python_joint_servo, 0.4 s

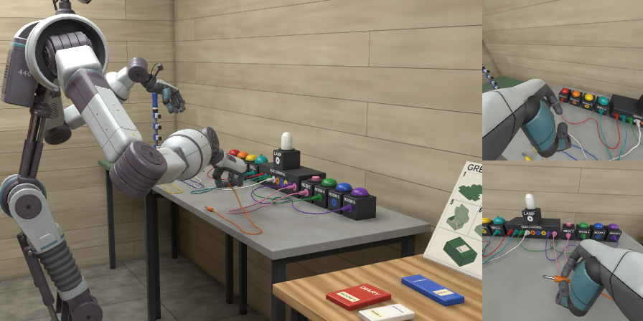R joints 24 53 -35 125 24 -55 78, 567 -177 85, 10 47 -88, 97 -22 0, 0, tips 24 43 133, 27 71 135, 8 55 79. L joints 22 49 1 135 33 -91 79, 586 343 303, 31 -35 -89, -76 -64 -1, 10, tips 25 -37 133, 26 -80 135, 9 -55 93. Torso joints 540. Base. Camera -354 -2067 553, 45 88 -17, 89 -46 -1
right.servo_j([0.411, 0.931, -0.617, 2.176, 0.421, -0.964, 1.354])
right.gripper.move(0.000)
right.move_thumb(0.024, 0.043, 0.133)
right.move_index(0.027, 0.071, 0.135)
right.move_middle(0.008, 0.055, 0.079)
left.servo_j([0.390, 0.851, 0.014, 2.352, 0.570, -1.589, 1.370])
left.gripper.move(0.010)
left.move_thumb(0.025, -0.037, 0.133)
left.move_index(0.026, -0.080, 0.135)
left.move_middle(0.009, -0.055, 0.093)
torso.move(0.540)
base.move(0.000, 0.000, 0.000)

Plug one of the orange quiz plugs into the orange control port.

right.servo_j([0.417, 0.916, -0.616, 2.176, 0.409, -0.989, 1.364])
right.move_thumb(0.025, 0.047, 0.131)
right.move_index(0.028, 0.066, 0.133)
left.move_thumb(0.024, -0.037, 0.134)
left.move_middle(0.009, -0.055, 0.092)
